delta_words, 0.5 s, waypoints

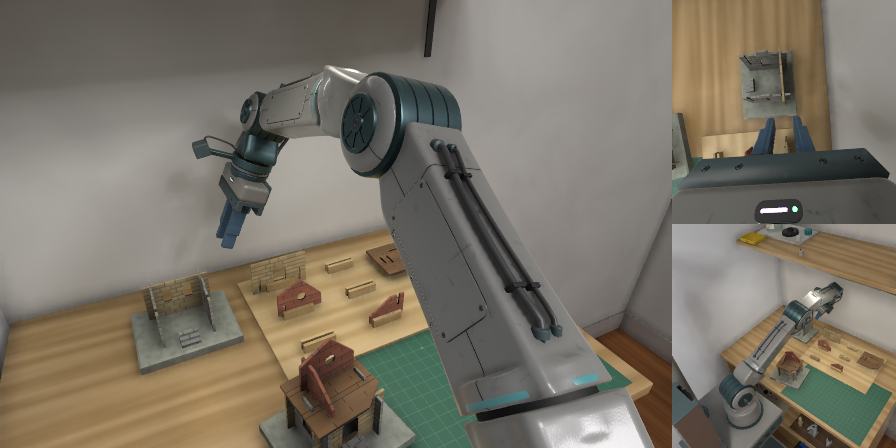R -192 440 696, -37 91 -18, -45 0 89, 25. Base. Camera 592, 0 51 86, 100 -1 0

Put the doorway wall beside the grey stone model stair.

R right 93 down 37 away 46 tipright 1 B500500500
